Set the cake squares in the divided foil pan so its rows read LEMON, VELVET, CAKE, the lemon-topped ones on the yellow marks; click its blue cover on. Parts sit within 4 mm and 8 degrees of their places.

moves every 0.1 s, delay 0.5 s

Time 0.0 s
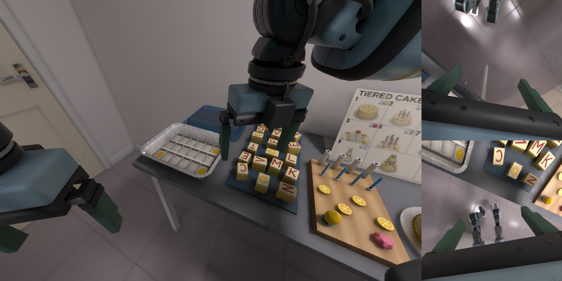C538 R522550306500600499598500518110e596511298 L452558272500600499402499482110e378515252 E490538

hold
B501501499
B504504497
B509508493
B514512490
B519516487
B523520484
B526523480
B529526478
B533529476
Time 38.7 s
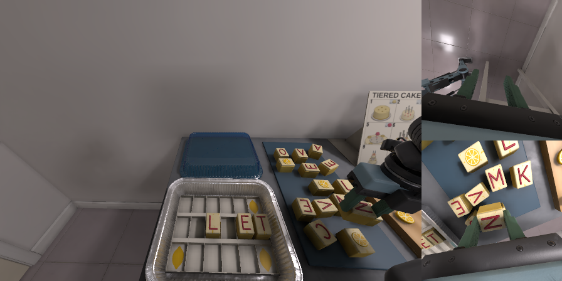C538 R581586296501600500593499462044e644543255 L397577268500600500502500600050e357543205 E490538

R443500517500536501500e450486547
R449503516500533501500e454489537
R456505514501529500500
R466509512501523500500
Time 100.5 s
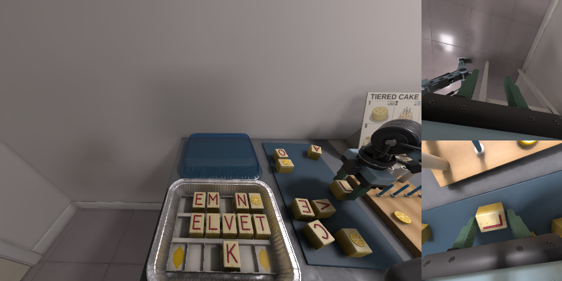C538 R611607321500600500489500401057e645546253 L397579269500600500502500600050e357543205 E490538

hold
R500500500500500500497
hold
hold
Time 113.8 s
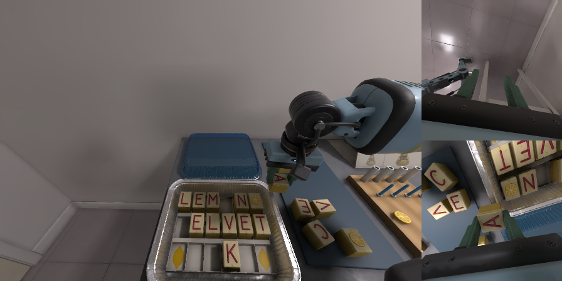C538 R544588311500600500400500501042e618527291 L397579269500600500502500600050e357544205 E490538

R457502466500461501500e448495517
R460505469500461501500e450499514
R467508475499462500500e455505511
R475511481499463500500e465508508
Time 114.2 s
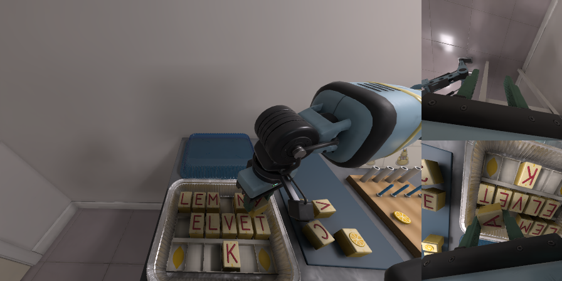C538 R524588296501600500416501445042e599524302 L397579269500600500502500600050e357544205 E490538

R484511487500468500500
R491509492500475501500
R496505496500486501500
R498501499
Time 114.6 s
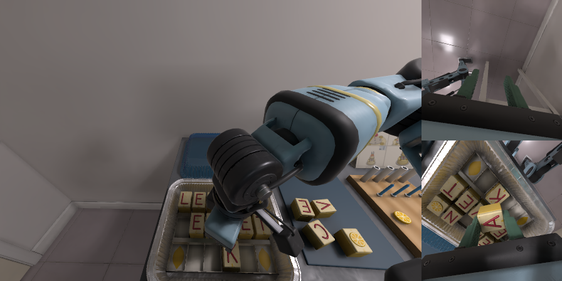C538 R507590282501600500461501408042e577523309 L397578269500600500502500600050e357544205 E490538

hold
hold
R501506501499500500500
R501513500
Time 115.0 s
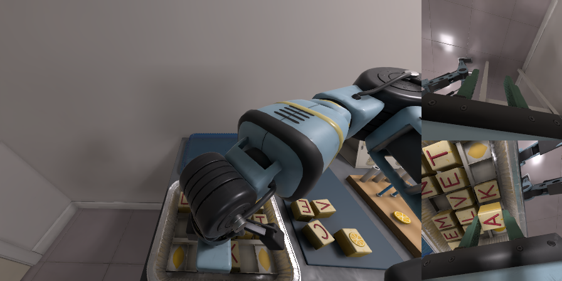C538 R502594278500600500497500400042e570527310 L397579269500600500502500600050e357544205 E490538

R501517500
R500517500500501499500
R500515500
R500513500500500500500
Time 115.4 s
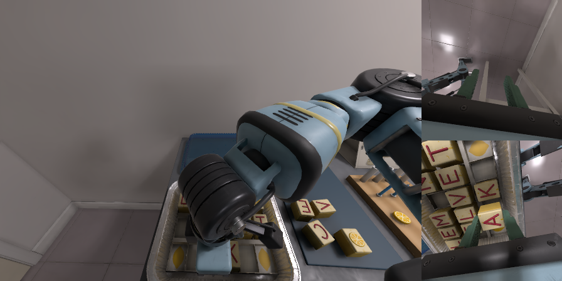C538 R501595278500600500498500400042e570527311 L397579269500600500502500600050e357544205 E490538

R500510500
R500508500
R500506500
R500504500500500500512
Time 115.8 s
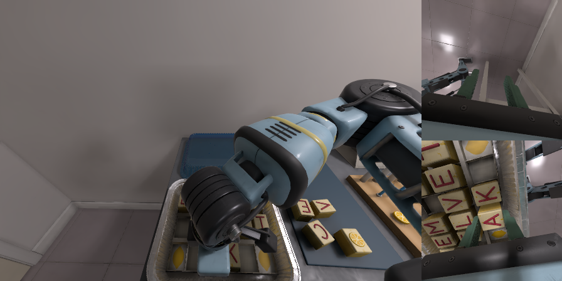C538 R502602278501600500497500400042e569532312 L397579269500600500502500600050e357544205 E490538

hold
hold
hold
hold
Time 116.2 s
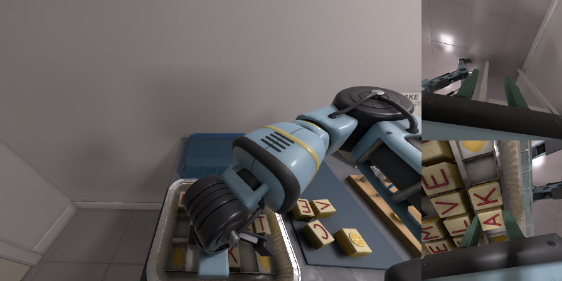C538 R502606278500600500497500400042e569534312 L397579269500600500502500600050e357544205 E490538

hold
R500493500
R501484500e502487498 Le500501500
R504476501
R510472503500499500507
R526477508500496500500
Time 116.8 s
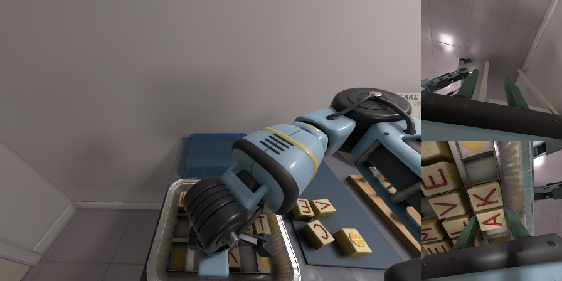C538 R502606278500600500498500400054e568535312 L397579269500600500502500600050e357544205 E490538

R541486515500491500500
R550494525500483500500e564504484
R551498532500475499500e566507479
R551500532500470499500e562512474
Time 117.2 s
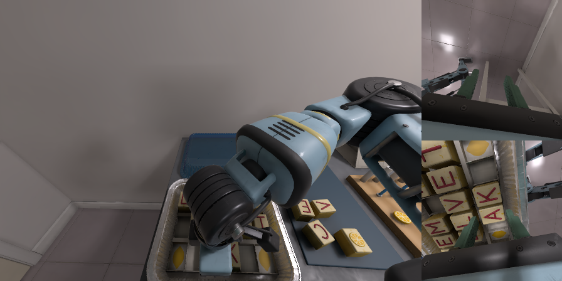C538 R504597279500600500498500400054e572528311 L397579269500600500502500600050e357544205 E490538

R551501528500467499500e558514470
R553500523500466499500e555514465
R555500520500465499500e551511460
R556500515500465499500
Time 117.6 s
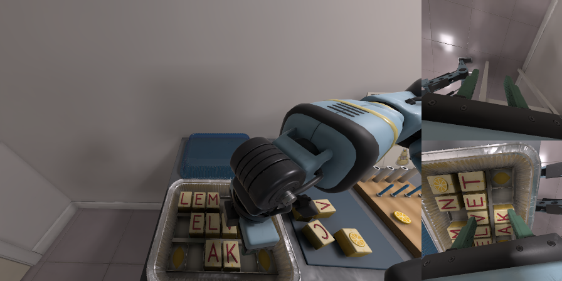C538 R523593289500600500522500402061e598529304 L397579269500600500502500600050e357544205 E490538

R555500509500465500500
R554501505500465500500
R551502501500464499500
R544504501500465499500
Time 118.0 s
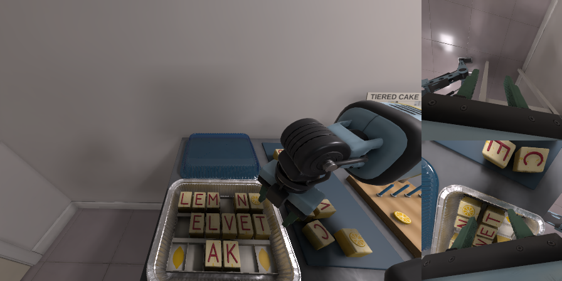C538 R546593299500600500566500425061e622535289 L397579269500600500502500600050e357544205 E490538

R535506504501468499500
R526507507500475500500
R518506506500484500500
R510504504500491499500
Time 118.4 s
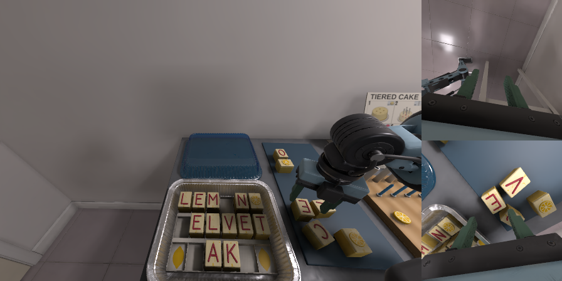C538 R570593302500600500595500468061e639542268 L397579269500600500502500600050e357544205 E490538

hold
hold
hold
hold
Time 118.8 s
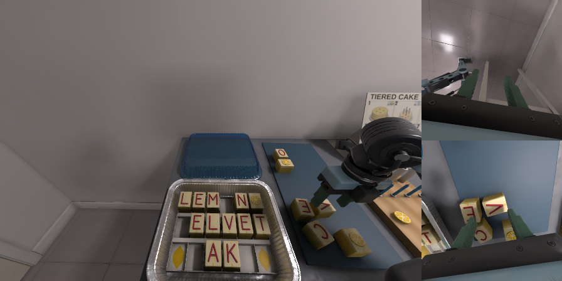C538 R582596304499600500600501505061e643545257 L397579269500600500502500600050e357544205 E490538

R500507499500500500497
R500514498500500501496
R500517498
R500516499501500500497
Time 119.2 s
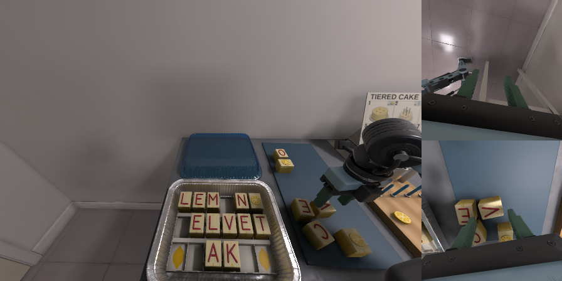C538 R583597304500600500600500508061e644545257 L397579269500600500502500600050e357544205 E490538

R500513500
R500510500
R500507500
R500505500
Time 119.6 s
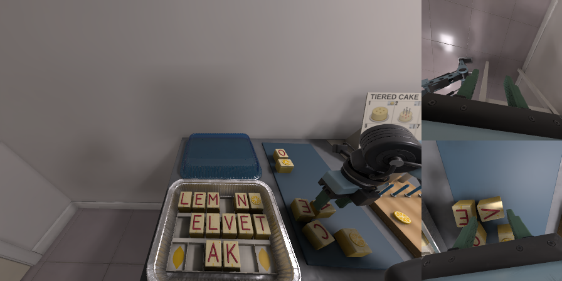C538 R583601303500600500600500508057e644546256 L397579269500600500502500600050e357544205 E490538

R500503500
hold
hold
R500500500499500500497
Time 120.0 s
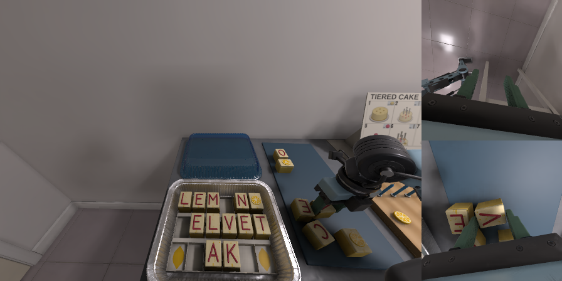C538 R583606303500600501600500508054e644546256 L397579269500600500502500600050e357544205 E490538

R500500500499500500496
hold
R500500500500500500497
hold
hold
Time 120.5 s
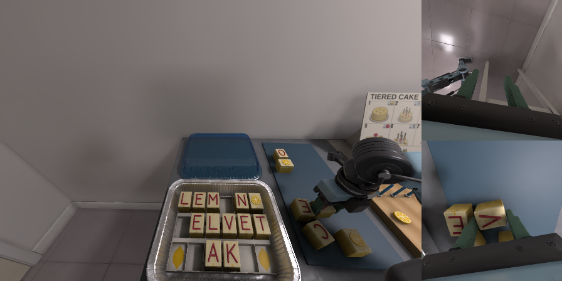C538 R583607303500600500600500508054e644546256 L397579269500600500502500600050e357544205 E490538

hold
R500500500500500500497
R500500500500500500509
R500500500500500500497
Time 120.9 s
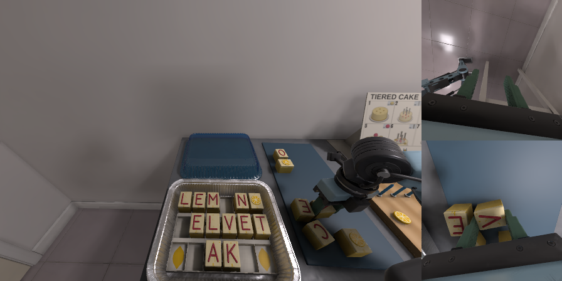C538 R583607303500600500600500508048e644546257 L397579269500600500502500600050e357544205 E490538

hold
hold
hold
hold
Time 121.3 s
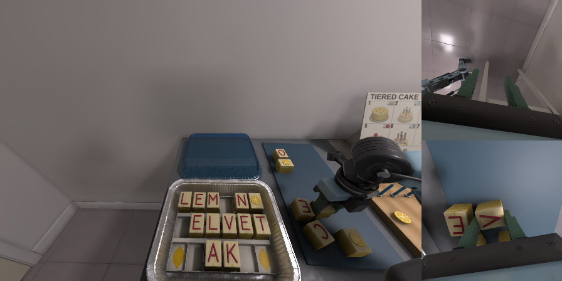C538 R583607303500600500600500508045e644546257 L397579269500600500502500600050e357544205 E490538

R500493500
R500484500501501500500
R500475500
R498469499
R486467499500501500500
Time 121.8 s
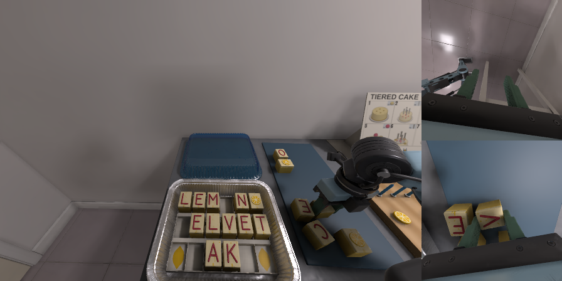C538 R583607303500600500600500508044e644546257 L397579269500600500502500600050e357544205 E490538

R471470498499503500500e489486527 Le500501500
R455480497499508500500e480482540 Le500498500
R444491497500512500500e472481550
R439499495500517500500e465484554
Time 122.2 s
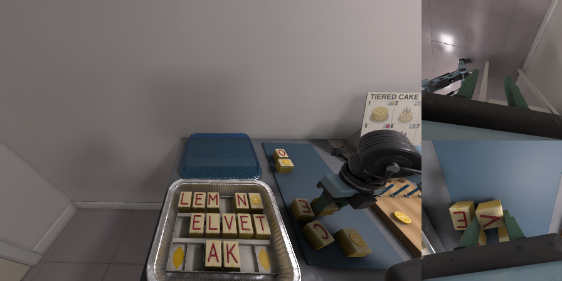C538 R583599303500600501600500507044e644545256 L397579269500600500502500600050e357544205 E490538

R439500494500522500500e457484552 Le500499500
R438499494500527501500e450483550
R438500495500531501500e447483545
R438501495500534501500e441485540
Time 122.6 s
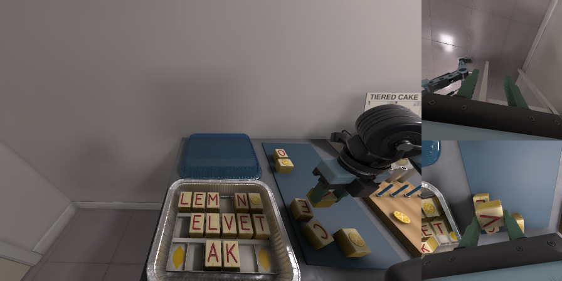C538 R568589303500600500600500498044e636539273 L397579269500600500502500600050e357544205 E490538

R438500495500536501500e438487534
R438500495500537501500e436487527
R438500495501537501500
R438500495501536501500
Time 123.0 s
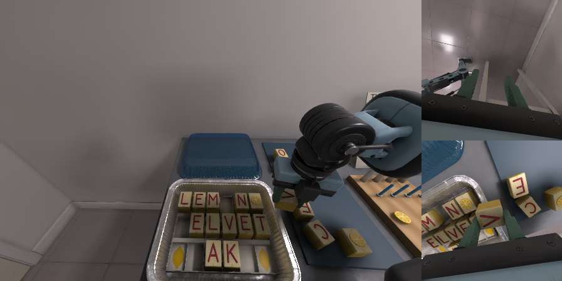C538 R541588300501600500593500464044e614531295 L397579269500600500502500600050e357544205 E490538

R440500496500534501500
R446503497500530501500
R453506497500525501500e453498501
R463509498500520501500e464499499
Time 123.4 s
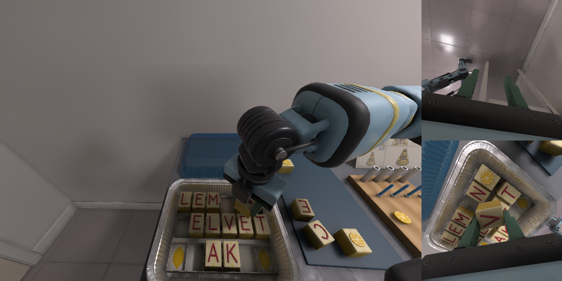C538 R515588298501600500562500422044e586525307 L397578268500600500502500600050e357544205 E490538

R472511499501516501500
R482511499501511501500
R488508500500506501500
hold
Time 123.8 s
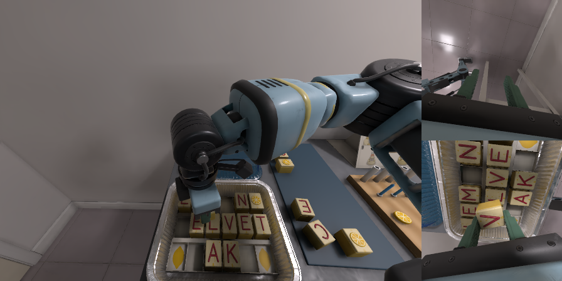C538 R490588296501600500520500402044e562523310 L397578269500600500502500600050e357543205 E490538

R499501500500501500500
hold
hold
R500507500
